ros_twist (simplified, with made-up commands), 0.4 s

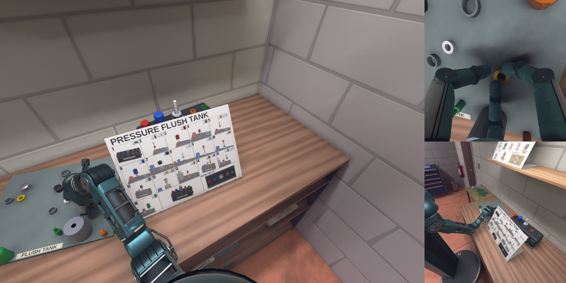R 439 439 28, 8 30 -95, -24 -92 -31, 20, tips 0 -16 150, 17 10 151, -17 10 151. Base. Camera 112 0 651, 71 0 -70, 0 -100 0

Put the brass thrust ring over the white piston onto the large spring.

twist: {linear: {x: 0.001, y: 0.000, z: 0.019}, angular: {x: 0.00, y: 0.00, z: -0.01}}
gripper: {position: 0.004}
thumb: {thumb_x: 0.000, thumb_y: -0.007, thumb_z: 0.003}
index: {index_x: 0.012, index_y: 0.006, index_z: 0.006}
middle: {middle_x: -0.010, middle_y: 0.006, middle_z: 0.006}
cmd_vel: {linear: {x: 0.000, y: 0.000}, angular: {z: 0.000}}
